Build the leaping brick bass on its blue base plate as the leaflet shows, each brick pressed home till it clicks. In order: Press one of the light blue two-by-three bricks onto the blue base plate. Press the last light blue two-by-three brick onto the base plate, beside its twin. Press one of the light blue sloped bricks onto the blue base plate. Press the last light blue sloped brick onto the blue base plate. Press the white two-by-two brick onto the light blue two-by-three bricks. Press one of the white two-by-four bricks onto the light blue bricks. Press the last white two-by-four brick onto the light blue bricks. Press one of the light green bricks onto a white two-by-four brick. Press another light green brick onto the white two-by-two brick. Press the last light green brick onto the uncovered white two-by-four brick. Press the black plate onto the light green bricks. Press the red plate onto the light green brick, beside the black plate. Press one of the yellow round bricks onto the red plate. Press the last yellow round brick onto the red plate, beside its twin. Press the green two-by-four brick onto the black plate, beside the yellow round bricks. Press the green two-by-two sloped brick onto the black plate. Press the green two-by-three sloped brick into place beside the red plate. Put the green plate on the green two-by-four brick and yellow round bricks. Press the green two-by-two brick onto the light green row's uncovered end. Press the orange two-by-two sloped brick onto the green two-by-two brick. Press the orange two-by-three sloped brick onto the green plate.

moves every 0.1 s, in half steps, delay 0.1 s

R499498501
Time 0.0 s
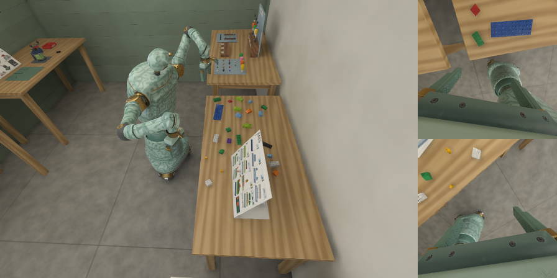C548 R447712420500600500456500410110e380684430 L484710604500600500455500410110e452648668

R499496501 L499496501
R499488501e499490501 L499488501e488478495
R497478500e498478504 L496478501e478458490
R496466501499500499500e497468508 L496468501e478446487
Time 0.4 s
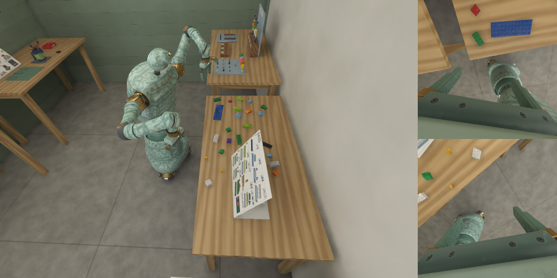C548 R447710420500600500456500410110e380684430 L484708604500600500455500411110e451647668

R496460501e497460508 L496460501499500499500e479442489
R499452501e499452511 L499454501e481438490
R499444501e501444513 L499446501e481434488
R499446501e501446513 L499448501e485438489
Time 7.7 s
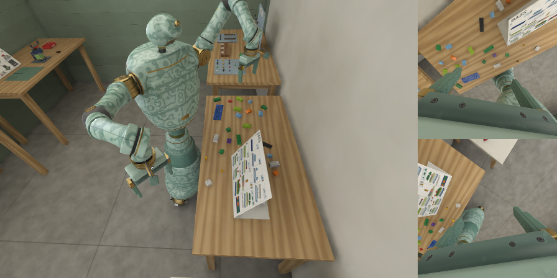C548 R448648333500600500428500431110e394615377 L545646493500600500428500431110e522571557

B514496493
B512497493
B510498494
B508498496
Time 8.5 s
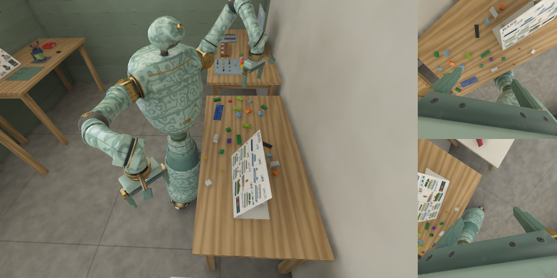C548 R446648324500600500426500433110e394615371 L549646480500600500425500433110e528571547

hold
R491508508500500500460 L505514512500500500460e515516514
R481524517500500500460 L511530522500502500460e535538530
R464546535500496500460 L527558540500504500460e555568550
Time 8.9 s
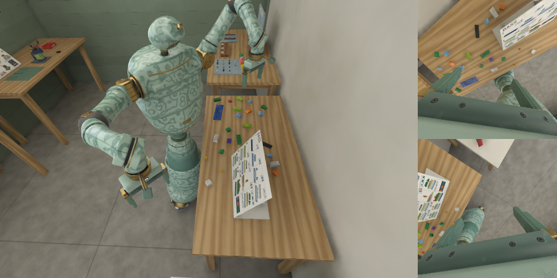C548 R445649324500600500426500433109e393615371 L549647481500600500425500433103e529572547

R450566550500492500472 L541580555500506500476e556582557
R437582559500486500500 L550596562500510500500
R430588563500480500500 L556600563500514500500
R427590562501476499500 L559602560500518500500
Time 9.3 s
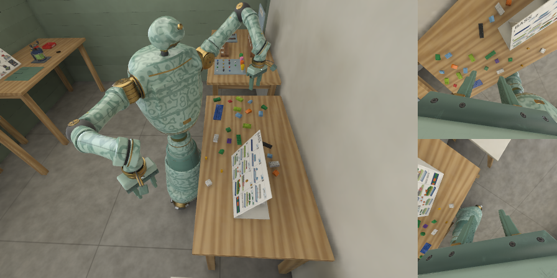C548 R436661333500600499429499429050e376625371 L557662491500600500423500437048e540588558

R427590562503472500500 L562604557501520499500
R428592561501470501500 L563606556500524497500
R431592561501470501500 L562608555501526499500e518604538
R434592564503472500500 L559608554501526499500
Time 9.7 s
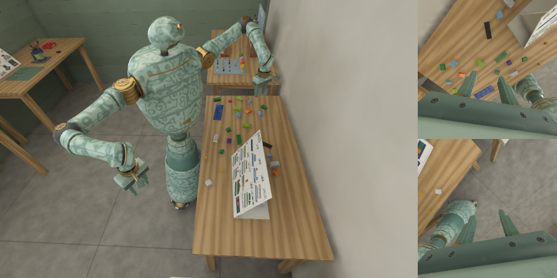C548 R423678344500600499442499419050e356633378 L568681501499600500416499446048e546607567

R438594566501474499500 L558610556501528499500
R442598565500478500500 L555610558500530497500
R447596563500482500500 L552606561500528497500
R453592555500488500500 L546594558500526497500
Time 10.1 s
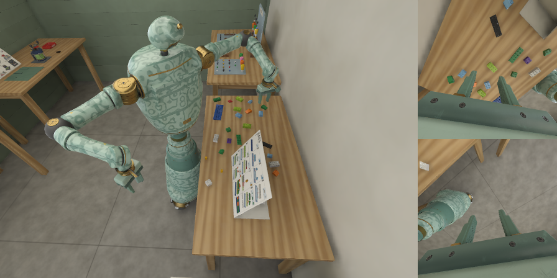C548 R409700359500600500461500408050e342635388 L581707514499600500406499467048e548627573

R459584547 L538584555500524497500
R470564532500498500500 L536582562500524497500
R480540520 L534584574500526497500
R491518511 L532584590500528497500
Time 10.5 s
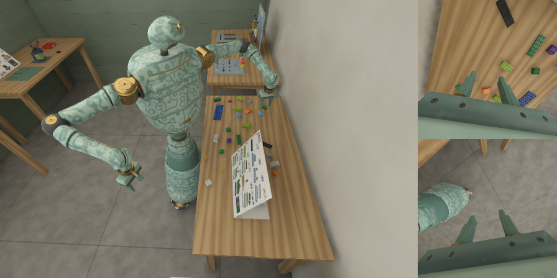C548 R400718369500600499466499406050e337634393 L589726526499600500401499484048e547638574

L527582599500528497500e485538510
L523576600500524497500e485544510
L517570594500520497500e480546510
L512562580500516497500
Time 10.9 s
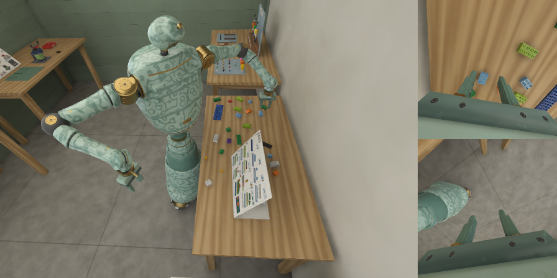C548 R399720371500600499466500406050e337634393 L594743545499600500400499503048e544647576

L509556564500514497500
L506554546
L505550530501504499500
L503540516501502499500
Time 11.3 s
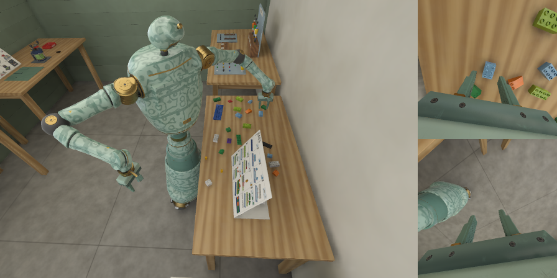C548 R399720371500600499466500406050e337634393 L595755557499600500401499513048e540658576

L502528506
L501512501
hold
hold
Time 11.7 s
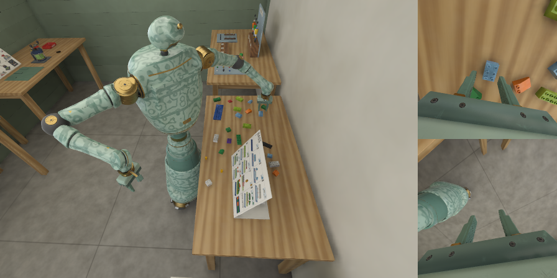C548 R399720371500600500466500406050e337634393 L595763560499600500401500514048e538665573

hold
hold
L492506500499502499500
L486516499
L490530501
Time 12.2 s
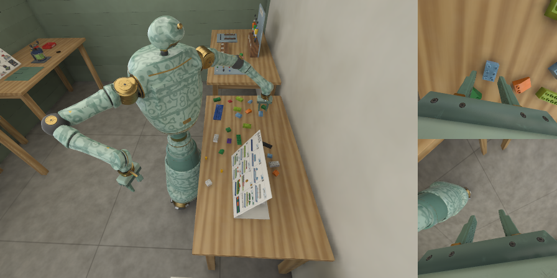C548 R399720371500600500466500406050e337634393 L595763560500600500401500514048e538664574

L496538501
R500500500 L500534500
L500522500
hold
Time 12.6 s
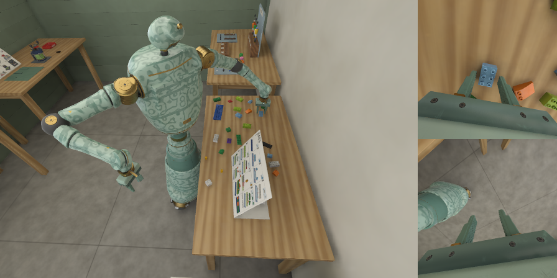C548 R399720371500600500466500406050e337634393 L593769560500600499401500515048e537670571

hold
hold
L500500500500500500460
L500500500500500500460
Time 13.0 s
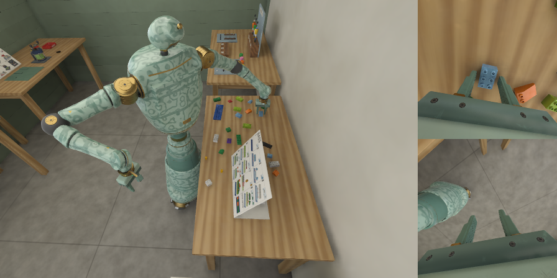C548 R399720371500600500466500406050e337634393 L593771560500600499401500515048e537671570

L500500500500500500460
hold
L500496500
L500476500
L500456500
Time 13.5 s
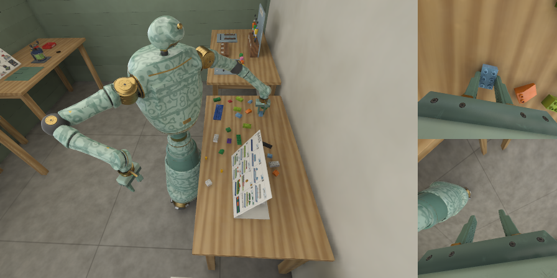C548 R399720371500600500466500406050e337634393 L593771559500600500401500515031e537671570

L499448499
L496454498
L499470499
hold
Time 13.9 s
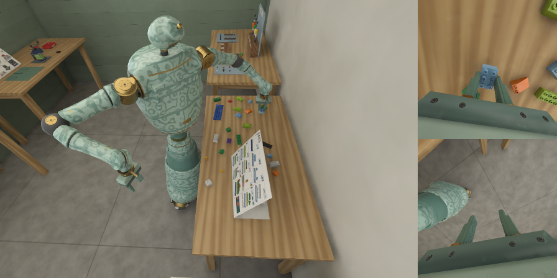C548 R399720371500600499466500406050e337634393 L593763560501600500401501515031e538662576

hold
hold
hold
L499498499500502500500e490514504
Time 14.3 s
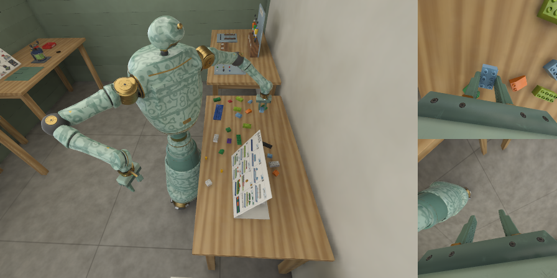C548 R399720371500600500466500406050e337634393 L593760559500600500401500515031e538660576

Le480530505
L499500501e474540504
L503500503e470544500
Le469548495
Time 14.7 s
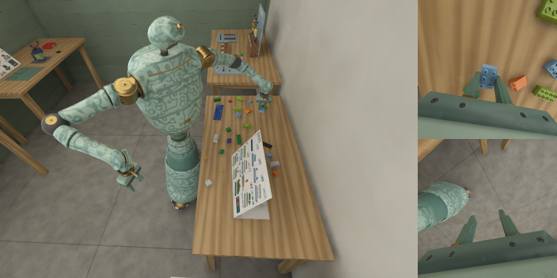C548 R399720371500600500466500406050e337634393 L593760559500600499401500515031e535665577

L501498501e471548491
L500498503501500499500e471548486
Le478536487
hold
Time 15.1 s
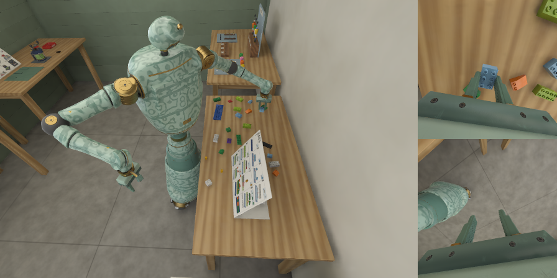C548 R399720371500600499466500406050e337634393 L593760560500600499401500516031e529675575

hold
hold
hold
L494488500
L486472499
